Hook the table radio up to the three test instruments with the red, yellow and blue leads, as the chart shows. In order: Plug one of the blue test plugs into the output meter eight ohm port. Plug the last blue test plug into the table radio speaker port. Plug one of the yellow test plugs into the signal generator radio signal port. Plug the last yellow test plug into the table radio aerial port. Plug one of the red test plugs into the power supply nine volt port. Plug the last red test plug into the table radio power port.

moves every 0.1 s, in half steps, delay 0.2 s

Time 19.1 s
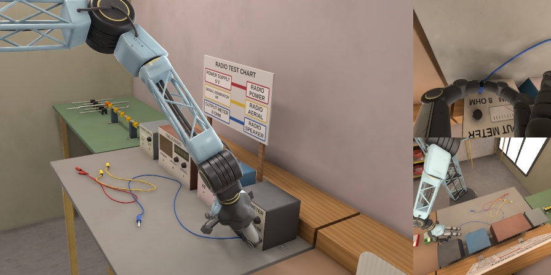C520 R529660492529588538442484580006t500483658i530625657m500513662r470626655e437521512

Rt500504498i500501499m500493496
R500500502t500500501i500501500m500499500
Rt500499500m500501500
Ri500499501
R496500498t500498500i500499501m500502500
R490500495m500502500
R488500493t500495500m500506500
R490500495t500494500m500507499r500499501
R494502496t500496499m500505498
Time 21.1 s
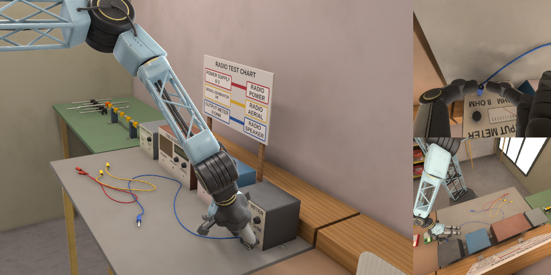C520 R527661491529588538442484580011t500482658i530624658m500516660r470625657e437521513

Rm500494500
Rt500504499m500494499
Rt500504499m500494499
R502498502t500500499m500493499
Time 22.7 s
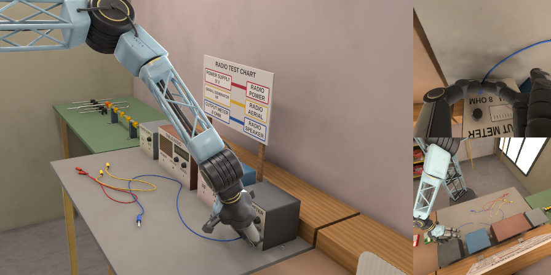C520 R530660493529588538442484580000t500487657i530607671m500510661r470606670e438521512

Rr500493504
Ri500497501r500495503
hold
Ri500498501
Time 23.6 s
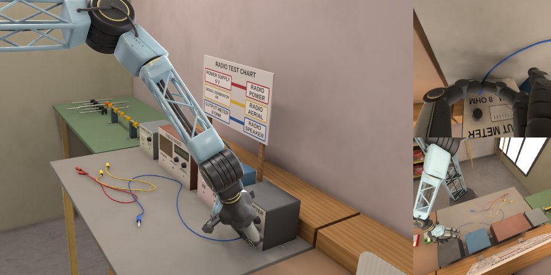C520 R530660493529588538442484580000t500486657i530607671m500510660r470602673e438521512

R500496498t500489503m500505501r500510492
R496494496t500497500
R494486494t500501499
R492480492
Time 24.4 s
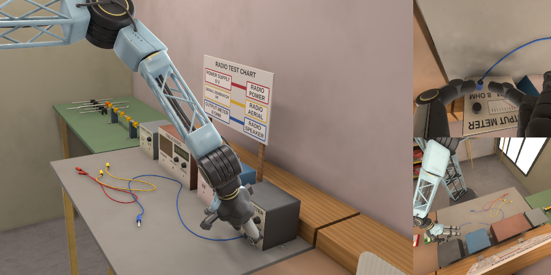C520 R529656491529588538442484580023t500476658i530625657m500522660r470624657e437516513

hold
hold
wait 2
R492498504500506500500
R482496509500512500500
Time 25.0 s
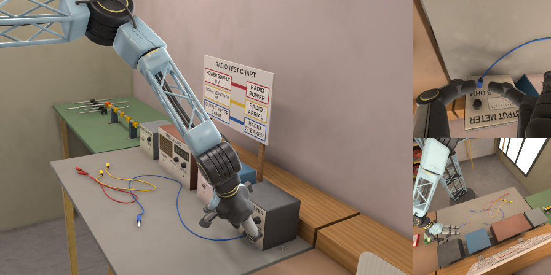C520 R528655491529588538442484580022t500476658i530625657m500522660r470624657e437516513

R469494518500522500500
R457494524500530500500
R440494533500542500500e439462563
R424492540498552500500e422458576
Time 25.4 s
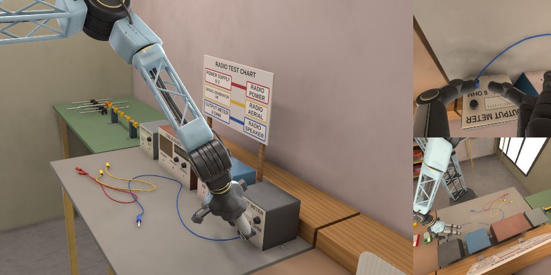C520 R523654494534588534454484587022t500476658i530625657m500522660r470624657e432512518

R412492546498562500500
R406492551498566500500
R402496551498570500500
R403498553498570500500
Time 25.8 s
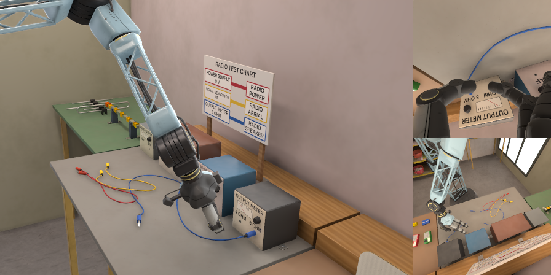C520 R507653502544588518493484598022t500476658i530625657m500522660r470624657e415502533

R403498555498570500500
R405500553496568500500
R407502553496568500500
R407504553498570500500
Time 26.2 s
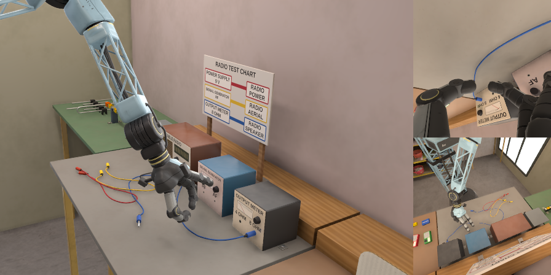C520 R487652512547588494540484590022t500476658i530625657m500522660r470624657e398494544

R409508555498570500500
R411512555498570500500
R414516550498564500500
R422518544500558502500
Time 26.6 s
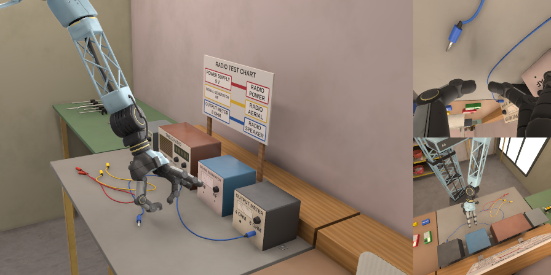C520 R468654522539588472578485560022t500476658i530625657m500522660r470624657e386491549

R436516537500548502500e492510506
R451516530500540502500e498512504
R467512522500528500500e498512504
R479508513500518500500
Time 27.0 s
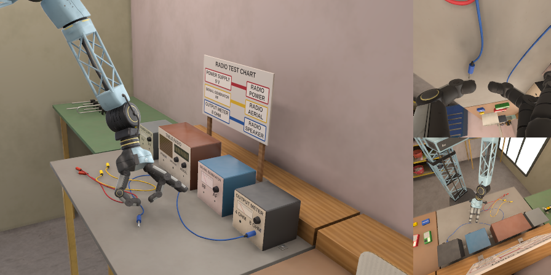C520 R454657530526588461595485529022t500476658i530625657m500522660r470624657e382494551

R490502506
R498502500500502502500
hold
hold
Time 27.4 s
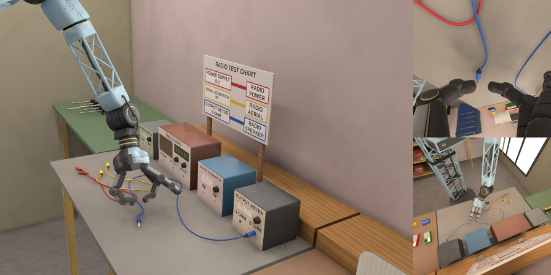C520 R451658532522588458597485521022t500476658i530625657m500522660r470624657e382495552

hold
R500506498
R502514496
R502526492500498500500
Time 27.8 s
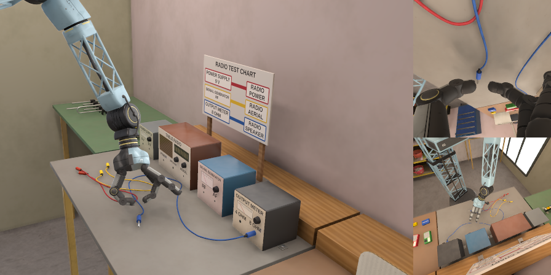C520 R451659532522588459597486521022t500476658i530625657m500522660r470624657e382495551

R501534490
R500534492
R502528496
R502522498
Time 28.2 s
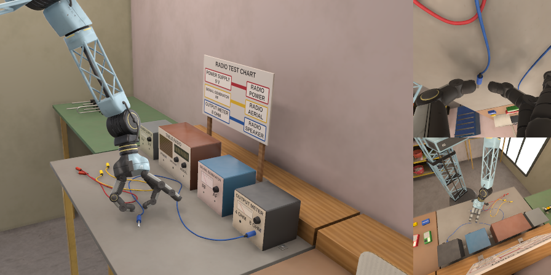C520 R451665530522588459597486522022t500476658i530625657m500522660r470624657e383500552

R500520498
R500514500
R500508500
R500504500
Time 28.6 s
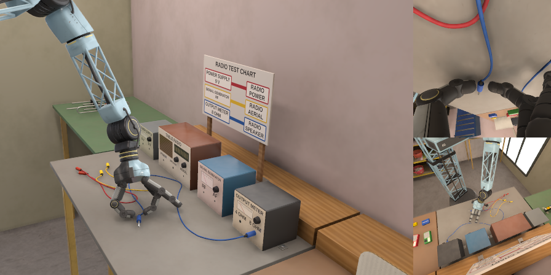C520 R451669530522588458597486522022t500476657i530625657m500522660r470624657e384504553

Rt500500501
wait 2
Rt500502501m500496500
Rt500504501m500495500
R500504502m500495500
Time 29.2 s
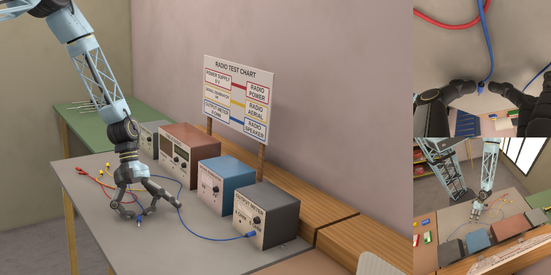C520 R451669530522588459597486522021t500477657i530625657m500521660r470624657e384504553

Rt500503501m500495500
Rt500503501m500495500
Rm500495500
Rt500503501m500495500
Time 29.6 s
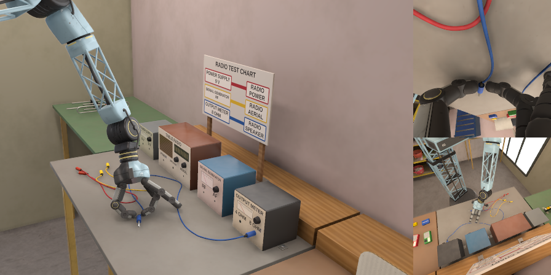C520 R451669530522588459597486522010t500481657i530625657m500515660r470624657e384504553

Rt500503501m500495500
Rt500501499i500499501m500496497r500499501
Rt500506496i500495505m500487491r500494505
Rt500511493i500493506m500480486r500493506
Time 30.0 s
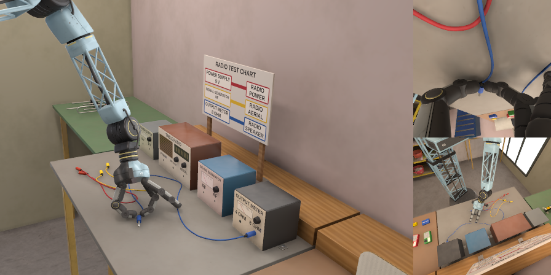C520 R451669530522588459597486522007t500483658i530625657m500513661r470624657e384504553

Rt500512493i500493506m500478485r500492506
Rt500513493i500492506m500477485r500492506
Rt500514493i500492506r500492506
Ri500492506r500492505
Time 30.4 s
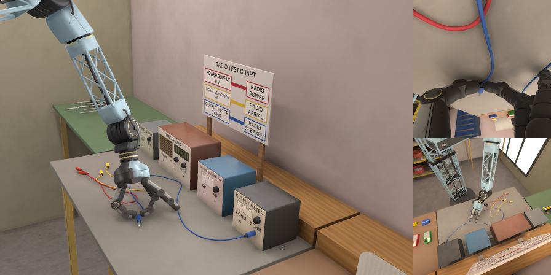C520 R451669530522588459597486522007t500483657i530617663m500513660r470616664e384504553

Ri500492505r500492505
Ri500492505r500492505
Rt500514492i500492505r500492505
Ri500492505r500492505
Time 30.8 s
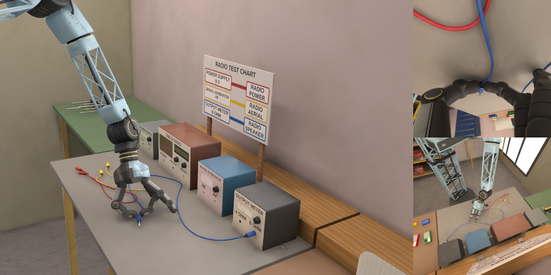C520 R451669530522588459597486522006t500483658i530610668m500512660r470606670e384504553

Ri500492505r500492504
hold
R500502498
R500494498r500497501
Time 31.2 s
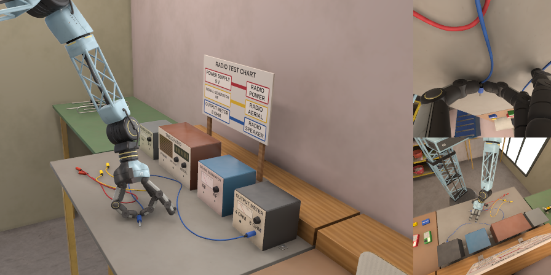C520 R451669530523588459596485522006t500483658i530608670m500512660r470597675e384504553

R500484498
R500478500
R500478500t500514491i500496502m500480488
R500486500t500510493i500496502m500486492r500498501
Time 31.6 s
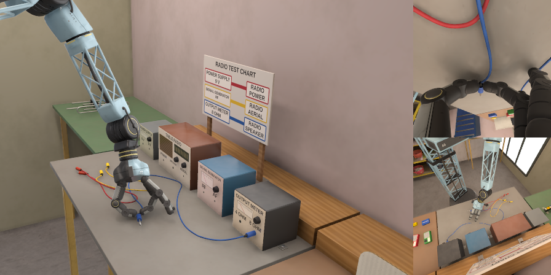C520 R451666530523588459596485522006t500482659i530602673m500511660r470595676e383502553

Rt500508495i500496502m500490495r500497501
R500498500i500497501r500499501
hold
Ri500498501r500501500
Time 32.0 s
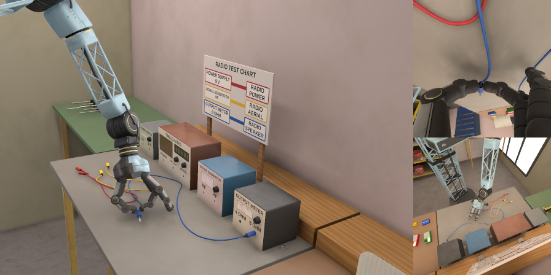C520 R451665530523588459597486522006t500482659i530598675m500512661r470593677e383500552

Ri500497501
hold
R500498500
R498496500
R498490500500496500500
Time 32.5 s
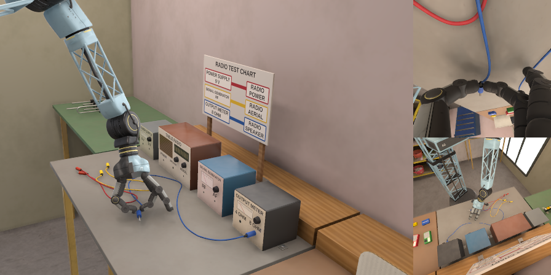C520 R451664530522588459597486522006t500482659i530594676m500512661r470593677e383500552

R496484504500490500500
R495478510500480500500
R491474516500472500500
R491470522500464500500
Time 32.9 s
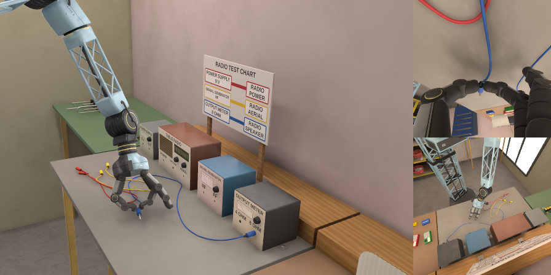C520 R450662531525588461595486529006t500482659i530594676m500512661r470593677e381497553

R491466528500456500500r500501499
R492466532500448500500t500509494m500488493
R490468535500444500500t500510493m500486491
R490472539500442498500t500512492m500483490
